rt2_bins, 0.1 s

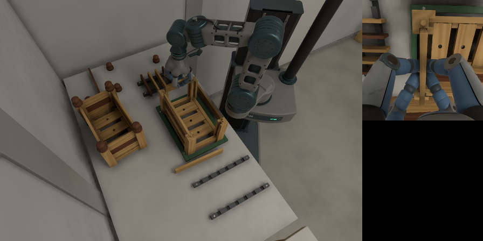R 145 -367 181, 0 0 -100, 99 -13 0, 11, tips 0 -15 156, 15 0 156, 0 15 156, -15 0 155. Base. Camera 809 -260 979, -51 -7 -86, -15 99 1

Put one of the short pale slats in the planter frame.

0 128 128 122 128 128 128 255 128 128 128 128 128 128 129 128 127 128 128 128 128 128 128
